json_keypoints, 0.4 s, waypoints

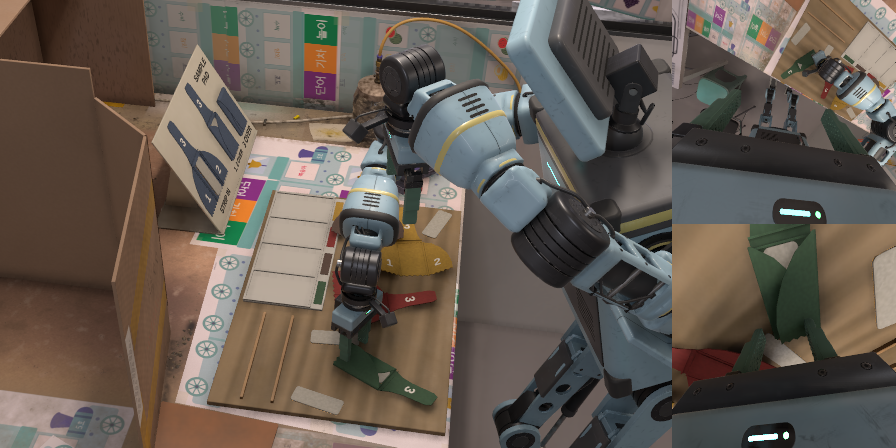R 456 -98 796, 3 5 -100, 70 72 6, 54. L 433 69 1326, 0 0 -100, 0 -100 0, 110. Base. Camera 735 1190 2251, -13 -75 -65, -99 16 3
{"right": {"points": [452.3, -104.4, 915.4, 430.7, -124.6, 793.3, 482.1, -71.7, 797.8]}, "left": {"points": [432.6, 68.6, 1445.9, 432.9, 3.6, 1326.0, 432.6, 133.6, 1325.9]}, "base": [0.0, 0.0, 0.000]}

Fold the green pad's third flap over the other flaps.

{"right": {"points": [450.1, -90.2, 929.0, 424.7, -116.4, 808.9, 476.2, -63.5, 809.2]}, "left": {"points": [432.9, 68.7, 1445.5, 433.2, 3.6, 1325.5, 432.8, 133.6, 1325.4]}, "base": [-0.1, 0.0, 0.000]}
